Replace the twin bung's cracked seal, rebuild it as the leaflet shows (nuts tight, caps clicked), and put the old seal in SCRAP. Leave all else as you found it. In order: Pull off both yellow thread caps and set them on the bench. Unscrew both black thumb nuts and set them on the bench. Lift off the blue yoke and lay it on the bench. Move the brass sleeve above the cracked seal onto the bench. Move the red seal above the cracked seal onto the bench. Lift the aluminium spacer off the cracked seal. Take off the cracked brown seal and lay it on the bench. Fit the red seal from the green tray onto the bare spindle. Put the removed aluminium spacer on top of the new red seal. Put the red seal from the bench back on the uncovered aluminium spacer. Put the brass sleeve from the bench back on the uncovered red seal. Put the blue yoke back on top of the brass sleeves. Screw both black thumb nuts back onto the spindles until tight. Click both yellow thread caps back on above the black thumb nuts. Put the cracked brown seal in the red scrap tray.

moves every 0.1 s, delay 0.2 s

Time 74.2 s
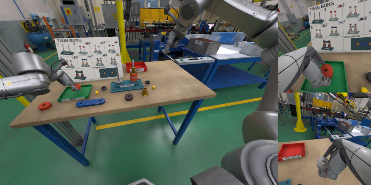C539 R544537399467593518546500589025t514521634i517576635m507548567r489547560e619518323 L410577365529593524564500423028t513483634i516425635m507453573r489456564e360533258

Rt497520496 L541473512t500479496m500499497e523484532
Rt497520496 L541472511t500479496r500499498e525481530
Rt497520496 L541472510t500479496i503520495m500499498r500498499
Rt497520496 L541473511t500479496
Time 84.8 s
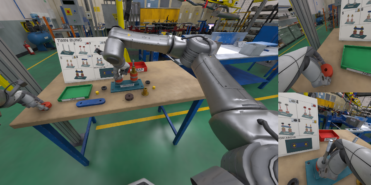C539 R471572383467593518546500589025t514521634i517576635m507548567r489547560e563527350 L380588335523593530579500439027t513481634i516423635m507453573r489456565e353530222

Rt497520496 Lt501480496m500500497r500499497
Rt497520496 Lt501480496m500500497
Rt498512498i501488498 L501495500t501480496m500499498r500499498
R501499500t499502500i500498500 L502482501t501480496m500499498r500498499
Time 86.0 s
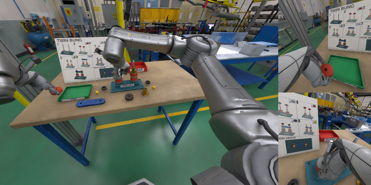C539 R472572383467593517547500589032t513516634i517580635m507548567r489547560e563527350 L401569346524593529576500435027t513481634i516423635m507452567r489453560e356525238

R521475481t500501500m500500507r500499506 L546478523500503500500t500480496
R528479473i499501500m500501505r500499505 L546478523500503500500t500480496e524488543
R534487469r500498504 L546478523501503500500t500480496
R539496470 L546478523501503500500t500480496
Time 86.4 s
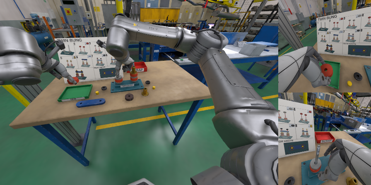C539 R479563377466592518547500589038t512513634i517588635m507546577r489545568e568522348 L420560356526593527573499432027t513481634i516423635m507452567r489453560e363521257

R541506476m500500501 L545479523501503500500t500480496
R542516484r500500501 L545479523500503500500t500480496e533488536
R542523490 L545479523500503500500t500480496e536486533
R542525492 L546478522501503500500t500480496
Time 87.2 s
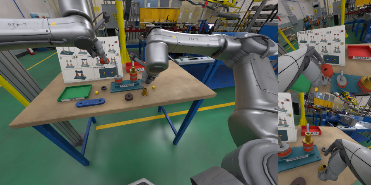C539 R513574363466592518546500589038t512513634i516588635m507547580r489544571e604525336 L462541379528593524566499425027t513481634i516423635m507452567r489453560e395509291

R502501498 L515504508t500480496e514502510
Lt500480496
L500500499501501500500t500480496
Lt500480496
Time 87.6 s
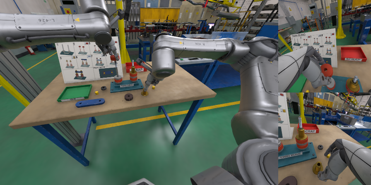C539 R516577362466593518546500589038t512513634i516588635m507547580r489544571e607526335 L470541383528593524565500424027t513481634i516423635m507452567r489453560e402509295

Lt499480496
Lt499480496
Lt499480496
R498499498 L497499498t499480496
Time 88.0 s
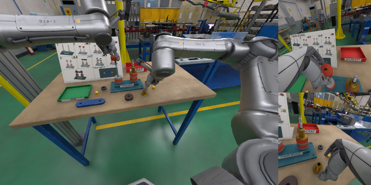C539 R516576362467593517546500589038t512513634i516588635m507547580r489544571e607526335 L470541383528593524564500423027t513481634i516423635m507452567r489453560e402509296

Lt499480496
Lt499480496
L499499498t499480496
Lt499480496
R499499499t500499500i500499500 Lt499480496
R497505500t500502500i500495500 L500503498t499480496
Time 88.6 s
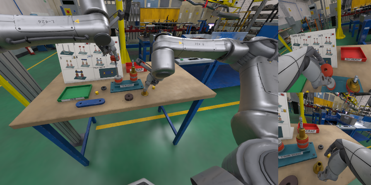C539 R516577362467593517546500589038t512513634i516588635m507547580r489544571e607526335 L469541383528593524564500423027t513481634i516423635m507452567r489453560e402509295

R495513501t500503500 L500507498t499480496
R494516502i500495500 L500512498t499480496
R493515502t500502500i500495500 L499516499t499480496
R495509500t500502500i500495500 L499521499t499480496
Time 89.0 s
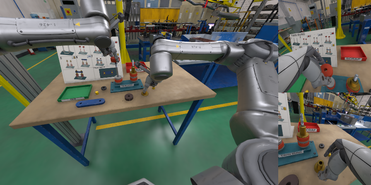C539 R515580363467593517547500589034t513515634i516584635m507547580r489544571e606528336 L470544383528593524564500423027t513481634i516423635m507452567r489453560e401510296

R498503499t500502500i500495500 L500527498t499480496
Rt500503500i500495500 L500531498t498480496e496517505
Rt501504500i500495500 L499532498t498480496e496516504
Rt501504500i500495500e498497500 L499528499t498480496e497516504
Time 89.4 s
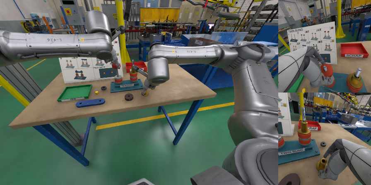C539 R514584364467593517546500589028t513518634i516578635m507547580r489544571e604530338 L470556383528593524564500423027t513481634i516423635m507452567r489453560e399516297

Rt501504500i500495500 L499523499t498479496e498514504
Rt501504500i500495500 L499516498t498479496
Rt501504500i500495500 L500511498t498479496
Rt500504500i500495500 L500506499t498479496
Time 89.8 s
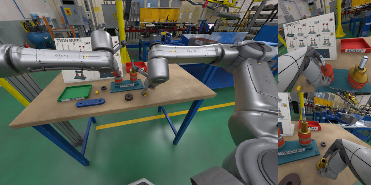C539 R513584364467593518546500589022t514522634i516573636m507547580r489544571e604529338 L470566383528593524564500423027t513481634i516423635m507452567r489453560e398521298

Rt500504500i500494500 Lt498479496
Rt501504501i501494500 Lt498479496
Rt501504500i500500499 Lt498479496
Rt501505500 Lt498479496
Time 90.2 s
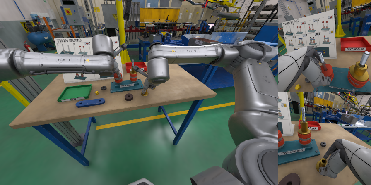C539 R513584364467593518546500589014t515526634i516567636m507547580r489544571e604529338 L470568383529593524564500423027t513481634i516423635m507452567r489453560e398523299

Rt500503499i500495499 Lt498479496
Rt501510497i502487497m500500498r500500498 Lt498479496
Rt501517495i503480494m500500496r500500497 Lt498479496
Rt502521494i504479492r500500497 Lt498479496
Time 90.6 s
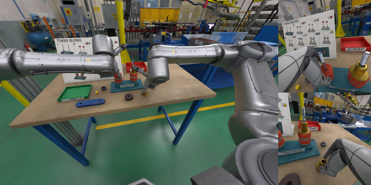C539 R513584364467593518546500589010t515529634i517565635m507547580r489544571e604529338 L470568383529593524564500423027t513481634i516423635m507452567r489453560e398523299

Rt502521494i503481493m500500497r500500497 Lt498479496
Rt502521494m500500497r500500497 Lt497479496
Rt502520494m500500497r500500497 Lt497479496
Rt502520494m500500497r500500497 Lt498482497i503517497
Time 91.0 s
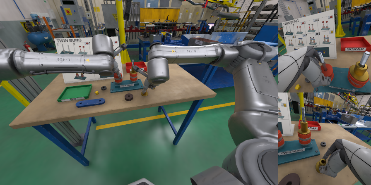C539 R513584364467593518546500589009t515530634i517563635m507547575r489544567e604529338 L470568383529593524564500423027t513481634i516423635m507452567r489453560e398523299

R499498499t502520494m500500497r500501497 Lt499493499i501507499
R499497499t502520494m500500497r500501497 L499498499t500501500i499500500
Rt502520494m500500497r500501497 Li499500500
R500498499t502520494m500500497 Li500499500
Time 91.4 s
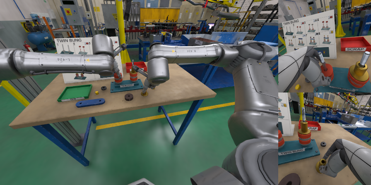C539 R513584364467593517546500589009t515530634i517563635m507548572r489544564e603529338 L470568383529593524564500423028t513482634i517423635m507452567r489453560e398523299

R500498499t502520494m500500497r500501498 Lt500500499
Rt502520494m500501498 Lt500501500i500498500
R499493499t502520494r500502499 L498494497t499505500i500493500m500501503r500501502
R499486499t502520494 L496487495t499508500i500489499m500501506r500503506
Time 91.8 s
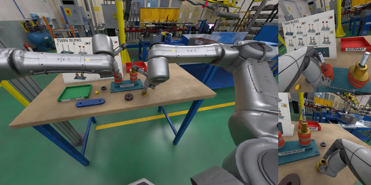C539 R513584364467593517546500589009t515530634i517563635m507548568r489546560e604529338 L470568383528593524564500423032t513484633i516420635m507452567r489453560e398523299

R497480499t502520494 L490483489500501501500t499505500i500491500m500501506r500503507
R495477500t502520494 L485484482499504503500t500501500m500500507r500502507
R492474502t502520494 L479495475497508505500m500500506r500501505
R490471503t502520494 L475509469496511507500m500500505r500500504e474497479
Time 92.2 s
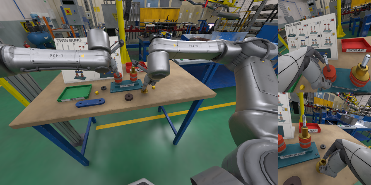C539 R512576364467593517546500589010t515530634i517563635m507549568r489547560e603526337 L466563378527593523562501422042t512490634i516410635m507453574r489456567e394519295

R486472505t502520494 L473517466495512509500m500500503r500500502
R483473506t502520494i504480492 L473517465495513509500
R482474507t502520494 L474518465495513509500
R480474508t502520494 L474518465495512509500
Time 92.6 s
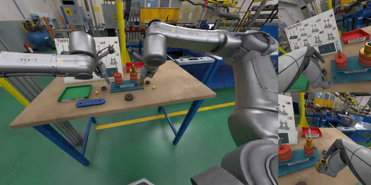C539 R508566366467593517546500589010t515530634i517563635m507549568r489547560e600522338 L456568366520597514549503413041t512489634i516409635m507453579r489456571e385518288

R480475508t502520494 L474518465495512509500
R479476508t502520494 L475518466495513509500
R478478509t502520494 L478516470495511508500e483502477
R477479510 L482513476496509507500e488499481
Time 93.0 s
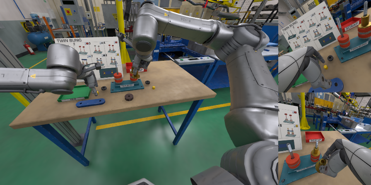C539 R500556370467593517546500589010t515530634i519563636m507549568r489547560e591518340 L445576351508600505532503405041t512489634i516410635m507453580r489456571e374520276

R477480510 L489507485497505504500
R477480510
R477480510
R477480510 L501499499500500500500
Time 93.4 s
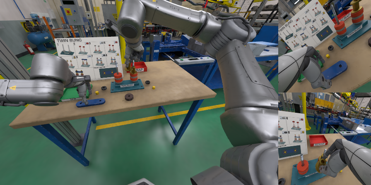C539 R489547375467593517546500589010t515530634i519563636m507549568r489547560e581514343 L438581342500600500521500402041t512489634i516410635m507453580r489456571e368520268

R477481509
R478482509
R481485508
R484490506
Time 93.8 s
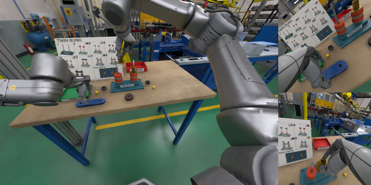C539 R479539379467593517547500589010t515530634i519563636m507549568r489547560e570510343 L438581342500600500521500402041t512489634i516410635m507453580r489456571e368520267

R488497505
R491502504
R496502502
R499500500
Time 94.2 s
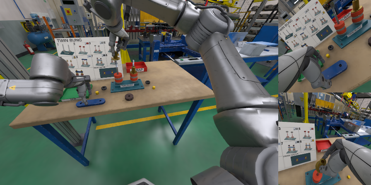C539 R472537383467593517546500589010t515530634i519563636m507549568r489547560e561509344 L438581342500600500521500402041t512489634i516410635m507453580r489456571e368520267

Rt505519495i501480492
Rt505519495
Rt506520494
Rt506520494i504481492
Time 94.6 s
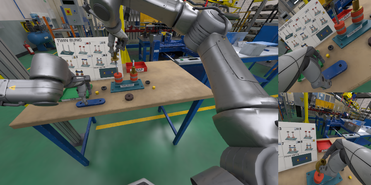C539 R471537383467593517546500589010t515530634i518563635m507549568r489547560e560509344 L438581342500600500521500402041t512489634i516410635m507453580r489456571e368520267

R502499499t506520494 L501499500
Rt506520494 L502499500
R502498499t506520494
Rt506520494
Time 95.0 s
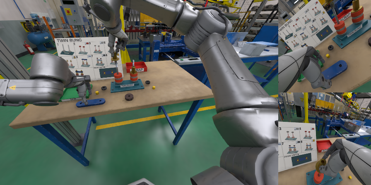C539 R471537383467593517546500589010t515530634i519563635m507549568r489547560e561509344 L438581342500600500521500402041t512489634i516410635m507453580r489456571e368520268

Rt506520494i501480492
Rt506520494
R501500498t507519495 L501502499t500499500i500503500
R502502498t506519495i503481493 L501510499500501500500t500497500i500505500
